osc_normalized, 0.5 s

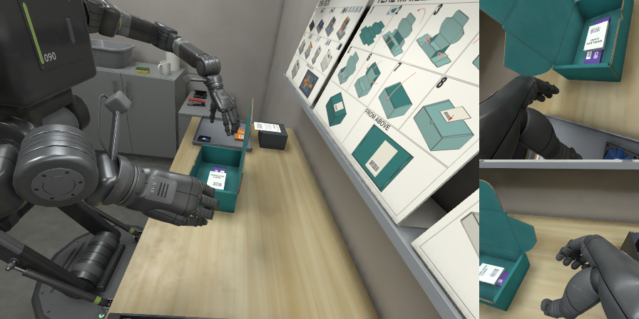R 419 -260 992, 7 61 -79, 99 -10 0, 65, tips 15 7 124, 21 87 125, 4 87 125, -13 87 122, -27 89 109. L 456 214 923, 6 6 -100, -64 76 0, 96, tips 15 12 123, 21 -104 125, 4 -106 125, -13 -106 122, -28 -103 103. Base. Camera 478 -584 1303, 7 83 -55, 99 0 13

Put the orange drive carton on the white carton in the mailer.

[-0.002, 0.002, 0.001, 0.000, 0.000, 0.000, -0.36, 0.000, 0.000, 0.000, 0.000, 0.000, 0.000, 0.000, 0.000, 0.000, 0.000, 0.000, 0.000, 0.000, 0.000, 0.000, 0.231, 0.477, -0.142, 0.035, -0.043, -0.559, -1.00, 0.000, 0.000, 0.000, 0.000, 0.000, 0.000, 0.000, 0.000, 0.000, 0.000, 0.000, 0.000, 0.000, 0.000, 0.000, 0.000, 0.000, 0.000]
